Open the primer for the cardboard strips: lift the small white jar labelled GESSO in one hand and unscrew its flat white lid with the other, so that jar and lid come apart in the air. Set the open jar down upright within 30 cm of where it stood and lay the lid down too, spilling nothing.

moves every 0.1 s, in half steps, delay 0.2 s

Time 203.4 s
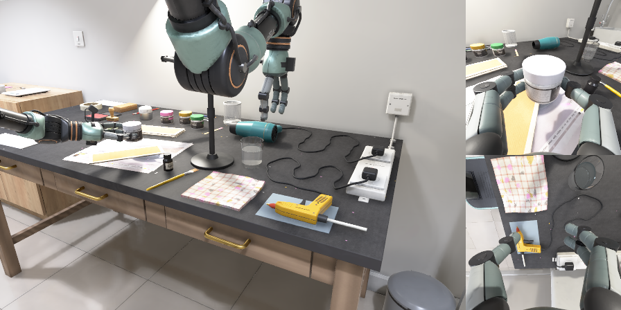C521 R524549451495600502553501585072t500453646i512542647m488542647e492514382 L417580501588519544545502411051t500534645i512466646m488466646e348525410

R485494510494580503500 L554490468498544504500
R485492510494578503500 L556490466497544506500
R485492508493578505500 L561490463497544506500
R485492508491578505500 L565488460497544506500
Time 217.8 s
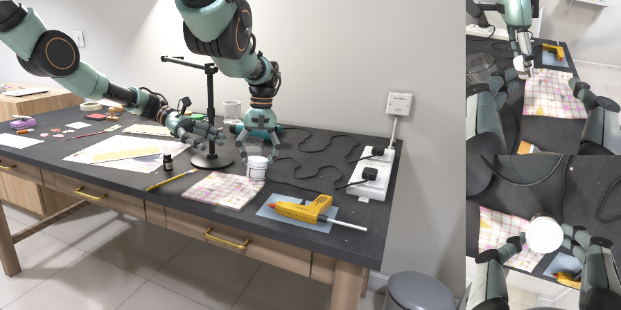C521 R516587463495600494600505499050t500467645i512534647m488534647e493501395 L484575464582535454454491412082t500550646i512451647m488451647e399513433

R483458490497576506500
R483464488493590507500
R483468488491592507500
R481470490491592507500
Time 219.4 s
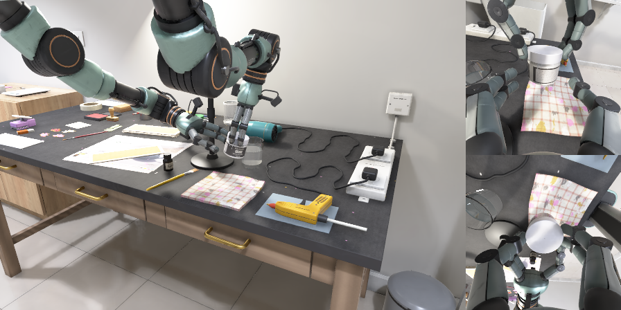C521 R503568457476597501482496402050t500467645i512534647m488534647e485514383 L493576460583537458458491410082t500550646i512451647m488451647e404513431

L517498492502496500500
L509496495
hold
R500498498
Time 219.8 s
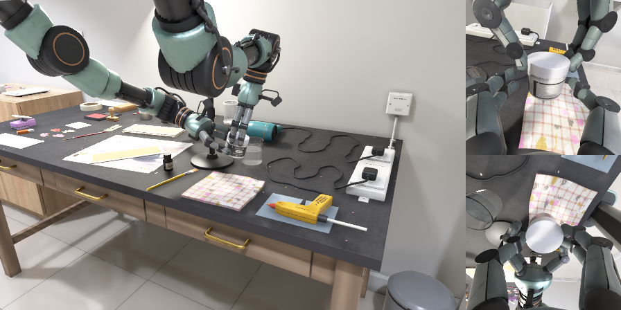C521 R504568457476597500482496402050t500467645i512534647m488534647e485514384 L500576459584538462462492408082t500550646i512451647m488451647e407512429

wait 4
R498498500
hold
hold
hold
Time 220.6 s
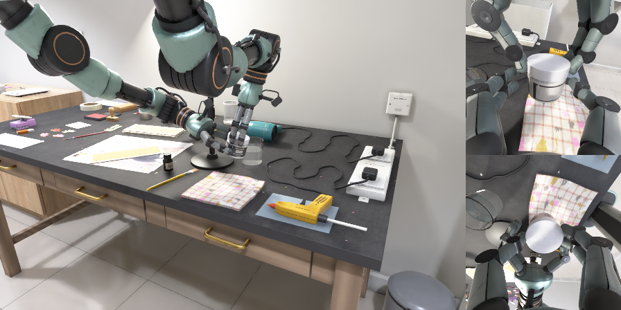C521 R504568457476597500482496402050t500467645i512534647m488534647e485514384 L500576459584538462462492408082t500550646i512451647m488451647e407512429

R502496502 Lt500494500i500505500m500505500
R503496506
Li500505500
Li500505500m500505500
hold
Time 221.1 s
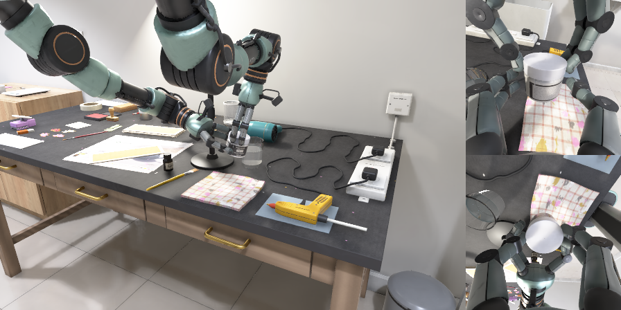C521 R504568458476597501483496402050t500467645i512534647m488534647e486513385 L500576459584538462462492408073t500545646i512455647m488455647e407512429

Lt500499500
R498498498 Lt500498500i500502500
Lt500492499i500506499m500506499
Lt500495500i500505500m500505500
Lt500495500i500505500m500505500
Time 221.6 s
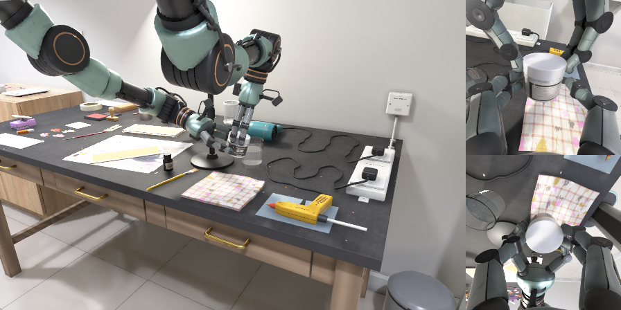C521 R504568458476597500482496402050t500467645i512534647m488534647e486513385 L500576459584538462462492408068t500544646i512459647m488459647e407512429

Lt500495500i500505500m500505500
Li500505500m500505500
Lt500495500i500500501m500499500
Lt500490498i500508499m500508499
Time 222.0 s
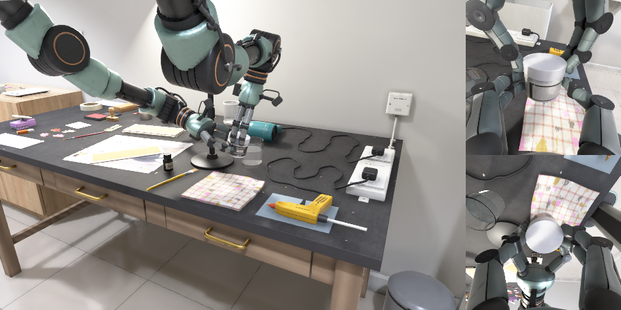C521 R504568458476597500482496402050t500467645i512534647m488534647e486513385 L500576459584538462462492408056t500537645i512464646m488464647e407512429

Lt500478494i500517496m500517496
Lt500470490i500526493m500526493
Li500524494m500525494
Lt500470490i500525494m500526494
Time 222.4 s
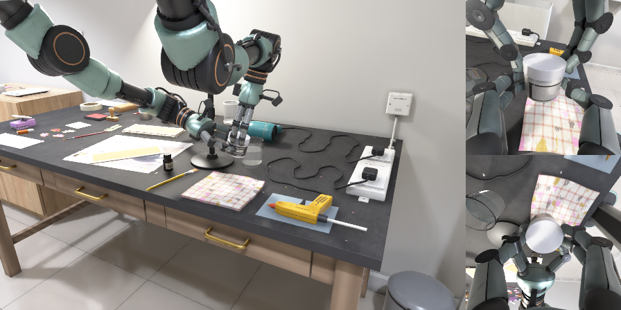C521 R504568458476597500482496402050t500467645i512534647m488534647e486513385 L500576459584538462462492408051t500534645i512466646m488465646e407512429

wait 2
R498498498504486498500
R498498498508472499500
R498496498510460499500
R498496498512452499500
R496496498514442500500
